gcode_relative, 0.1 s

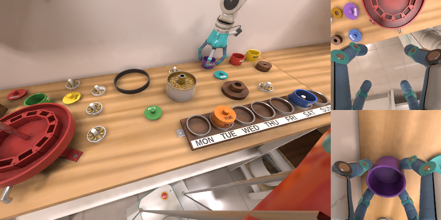R 488 -466 32, 13 -3 -99, -59 80 -10, 58, tips 0 -36 124, 37 0 123, 0 36 124, -37 0 123. L 314 277 265, 0 -1 -100, 25 -97 0, 76, tips 0 45 123, 45 0 123, 0 -45 123, -45 0 123. Base. Head -30 52. Camera 142 -37 313, 54 -31 -79, -50 -87 0

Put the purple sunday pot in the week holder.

T1 G91 G1 X0.0 Y0.0 Z0.0 A0.0 B0.0 C0.0 S39.6
T1 M100 (index) -2.0 0.0 0.0
T1 M100 (middle) 0.0 0.4 -1.0
T1 M100 (ring) 2.1 0.0 0.0
T2 G91 G1 X0.0 Y0.0 Z0.0 A0.0 B0.0 C0.0 S76.2
